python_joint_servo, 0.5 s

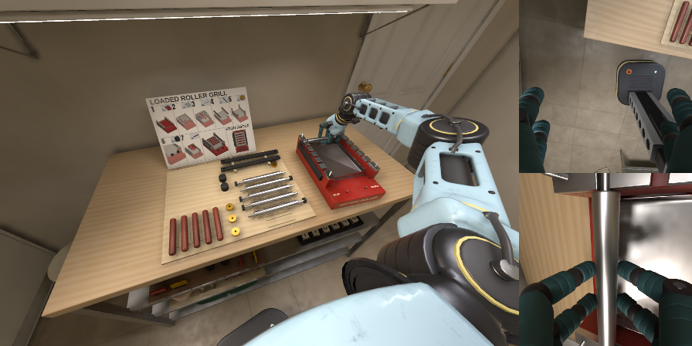R joints 98 69 -112 54 -77 55 -3, 565 -617 105, 42 -9 -90, -87 23 -43, 17, tips 19 -15 131, 19 18 131, -19 18 131, -19 -15 131. L joints 6 126 23 105 134 -104 116, 349 339 388, 0 0 -100, 0 -100 0, 112, tips 19 66 131, 19 -66 131, -19 -66 131, -19 66 131. Torso joints 717. Base. Head -28 46. Camera 124 -39 559, 61 -33 -72, -48 -88 0
right.servo_j([1.717, 1.212, -1.957, 0.949, -1.347, 0.957, -0.049])
right.gripper.move(0.017)
right.move_thumb(0.019, -0.015, 0.131)
right.move_index(0.019, 0.018, 0.131)
right.move_middle(-0.019, 0.018, 0.131)
right.move_ring(-0.019, -0.015, 0.131)
left.servo_j([0.109, 2.202, 0.393, 1.840, 2.338, -1.809, 2.033])
left.gripper.move(0.112)
left.move_thumb(0.019, 0.066, 0.131)
left.move_index(0.019, -0.066, 0.131)
left.move_middle(-0.019, -0.066, 0.131)
left.move_ring(-0.019, 0.066, 0.131)
torso.move(0.717)
base.move(0.000, 0.000, 0.000)
head.move(-0.495, 0.799)

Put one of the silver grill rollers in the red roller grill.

right.servo_j([1.800, 1.293, -1.942, 1.068, -1.405, 1.033, -0.054])
right.gripper.move(0.027)
right.move_thumb(0.019, -0.021, 0.131)
right.move_index(0.019, 0.023, 0.131)
right.move_middle(-0.019, 0.023, 0.131)
right.move_ring(-0.019, -0.021, 0.131)
left.servo_j([0.112, 2.201, 0.392, 1.842, 2.338, -1.811, 2.033])
